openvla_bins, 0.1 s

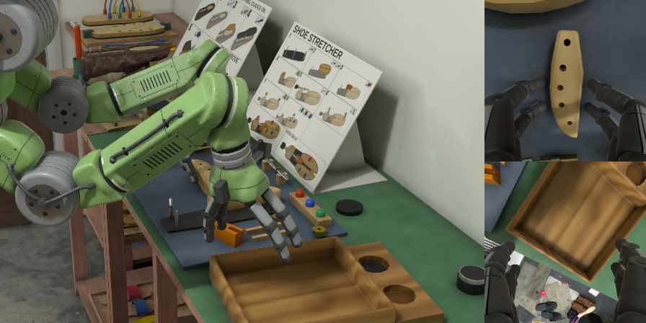R 15 124 1313, 19 85 50, 82 14 -56, 126, tips 18 -74 147, 18 74 147, -18 74 147, -18 -74 147. L -74 24 1768, -2 91 42, -96 10 -27, 53, tips 19 35 147, 18 -34 147, -18 -34 147, -18 34 146. Base. Camera 816, 2 -90 -43

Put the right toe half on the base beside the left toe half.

128 128 128 128 128 128 255 128 128 128 128 128 128 128 128 128 128 128 128 128 128 128 128 128 128 94 128 123 128 128 133 128 128 133 128 128 123 128 128 128 128
